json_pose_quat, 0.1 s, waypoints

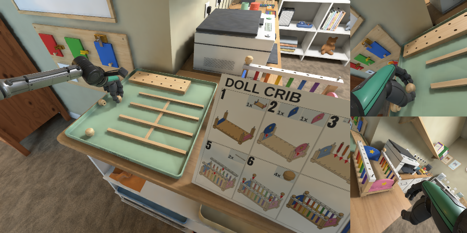R 575 -541 197, 26 13 -96, 88 37 29, 34, tips 15 22 124, 24 71 125, 6 71 125, -10 40 66, -21 39 60. L 660 381 28, 2 1 -100, -98 -20 -2, 22, tips 15 -27 124, 23 -63 125, 6 -65 125, -10 -40 62, -21 -40 56. Base. Head 11 34. Camera 170 17 457, 68 16 -71, 19 -98 -4
{"right": {"position": [0.575, -0.541, 0.197], "rotation": [0.077, 0.545, 0.825, 0.127], "gripper": 0.034, "thumb": [0.015, 0.022, 0.124], "index": [0.024, 0.071, 0.125], "middle": [0.006, 0.071, 0.125], "ring": [-0.010, 0.040, 0.066], "little": [-0.021, 0.039, 0.060]}, "left": {"position": [0.660, 0.381, 0.028], "rotation": [0.008, -0.776, 0.631, -0.005], "gripper": 0.022, "thumb": [0.015, -0.027, 0.124], "index": [0.023, -0.063, 0.125], "middle": [0.006, -0.065, 0.125], "ring": [-0.010, -0.040, 0.062], "little": [-0.021, -0.040, 0.056]}, "base": [0.000, 0.000, 0.000], "head": [0.199, 0.599]}

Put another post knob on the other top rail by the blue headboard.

{"right": {"rotation": [0.078, 0.542, 0.827, 0.126], "gripper": 0.033}, "left": {"position": [0.660, 0.381, 0.036], "gripper": 0.007, "thumb": [0.015, -0.034, 0.123], "index": [0.023, -0.060, 0.125], "middle": [0.006, -0.061, 0.124], "ring": [-0.010, -0.041, 0.060], "little": [-0.021, -0.041, 0.055]}, "base": [0.000, 0.000, 0.001], "head": [0.188, 0.594]}
